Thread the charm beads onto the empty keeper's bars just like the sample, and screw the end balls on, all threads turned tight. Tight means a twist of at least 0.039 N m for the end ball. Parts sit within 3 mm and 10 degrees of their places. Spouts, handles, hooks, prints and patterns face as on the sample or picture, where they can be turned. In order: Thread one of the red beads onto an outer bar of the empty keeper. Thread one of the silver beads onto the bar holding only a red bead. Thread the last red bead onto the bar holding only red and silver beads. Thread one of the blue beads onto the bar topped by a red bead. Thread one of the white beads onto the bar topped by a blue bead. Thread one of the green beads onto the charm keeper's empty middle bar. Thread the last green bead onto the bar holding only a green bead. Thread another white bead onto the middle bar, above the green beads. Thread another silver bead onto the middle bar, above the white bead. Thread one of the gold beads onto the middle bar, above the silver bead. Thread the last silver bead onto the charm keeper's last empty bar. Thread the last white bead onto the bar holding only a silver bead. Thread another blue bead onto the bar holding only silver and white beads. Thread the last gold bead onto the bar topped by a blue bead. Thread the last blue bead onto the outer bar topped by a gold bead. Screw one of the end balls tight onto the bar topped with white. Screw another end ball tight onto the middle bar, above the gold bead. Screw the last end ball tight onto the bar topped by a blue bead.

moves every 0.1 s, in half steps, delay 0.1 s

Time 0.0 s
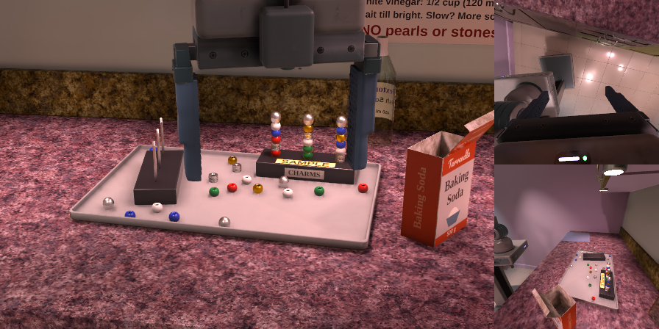C523 R499552371500600500599500515110e443486303

hold
B504500497
B514500490
B527499479
B540499469
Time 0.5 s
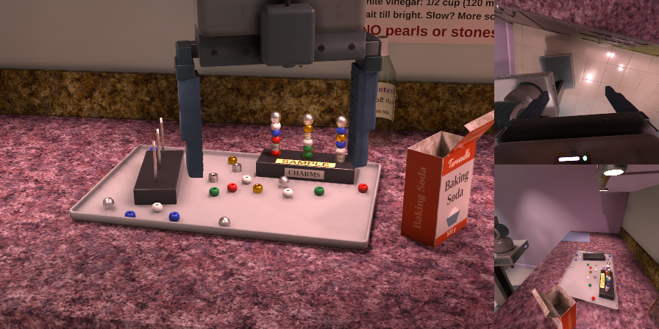C523 R499552374500600501599500513110e442486305

B551498462
R501500502 B558498458
B561497454
B562497455
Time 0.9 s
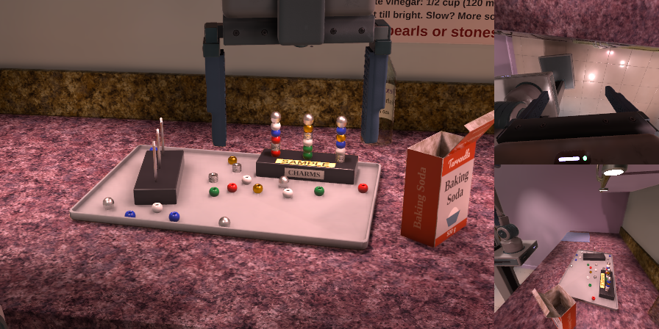C523 R504552389500600500600500501110e440486325

B559498458
B552498464
B543499469
B531499476
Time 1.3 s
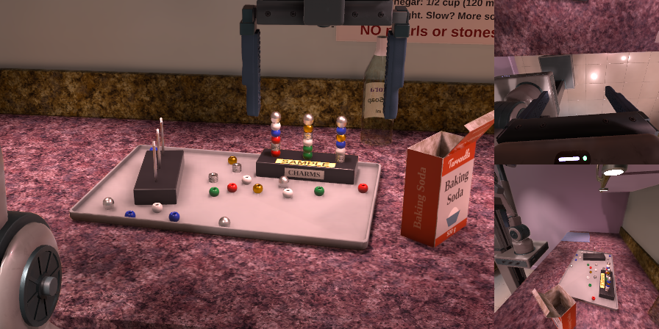C523 R511552404500600500599500489110e439486351

B518499487
hold
hold
R499500498
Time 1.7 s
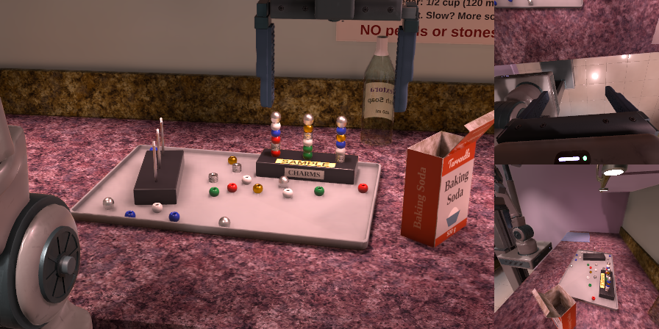C523 R514552408500600500599500485110e440486360

hold
hold
hold
R497502514 B500500500
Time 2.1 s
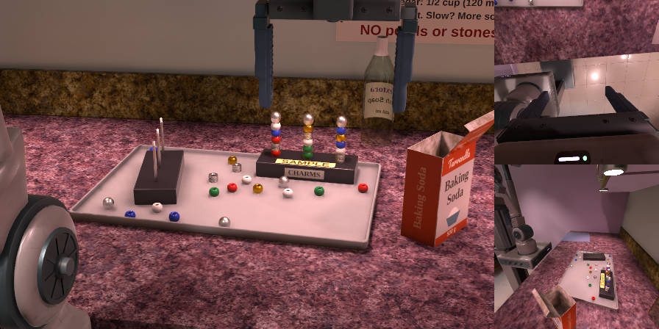C523 R513552408500600500599500486110e440486359

R491508531
R486514558
R479518578
R477522593
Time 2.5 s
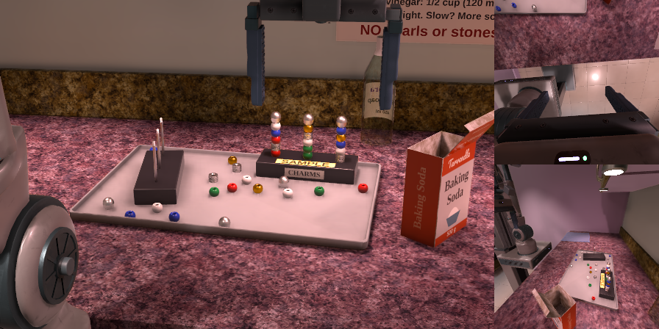C523 R511554417500600500599500486110e441485362

R474524600
R474526600
R474526600
R474526600
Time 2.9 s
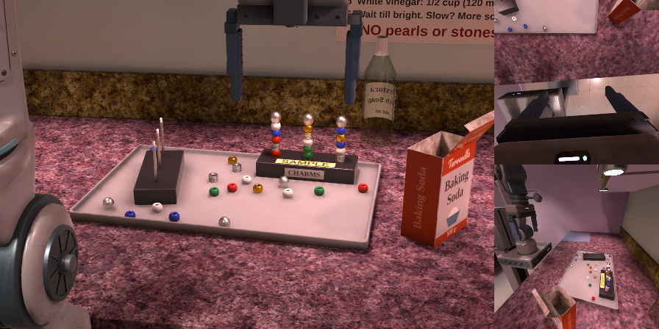C523 R505560438500600500599500486110e444483375

R474526600
R474526600
R474526600
R474528600
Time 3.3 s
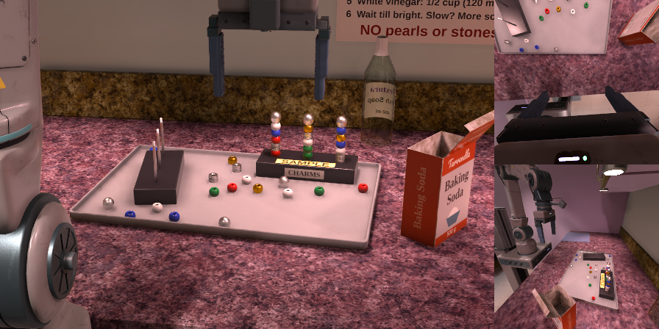C523 R499565460500600500599500486110e446483392

R474530600
R475530599500502500500
R475530599
R475532599
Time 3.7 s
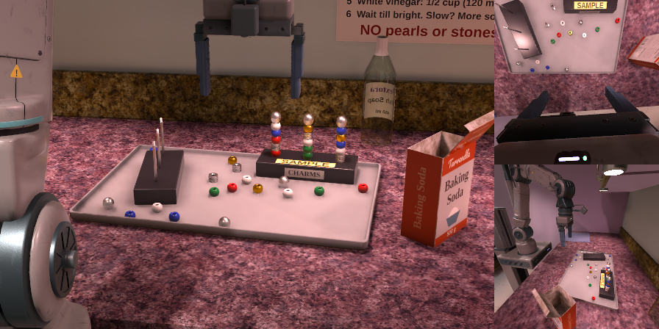C523 R493572482500600499599500485110e446486410

R474534597
R477538591
R478538581
R486532555e492528549
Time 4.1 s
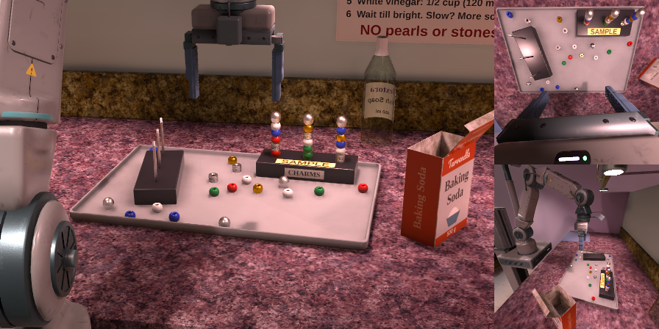C523 R488580503500600499599500485110e446493428

R492524530
R496514512
hold
hold
